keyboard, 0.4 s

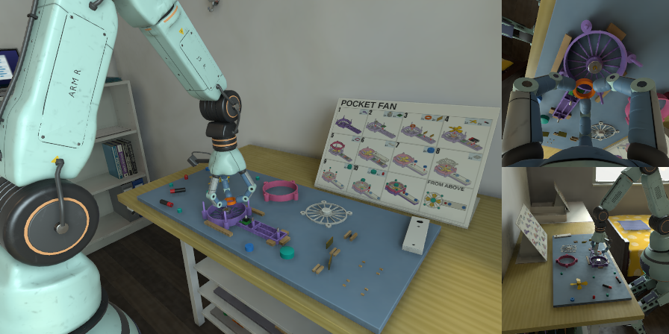R -76 374 706, 1 100 -1, 67 0 74, 28, tips 0 -24 132, 18 11 131, -18 11 131. Base. Camera 441, -2 37 93, 100 6 0

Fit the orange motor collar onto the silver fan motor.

> a13 f19 w17 e1 x15
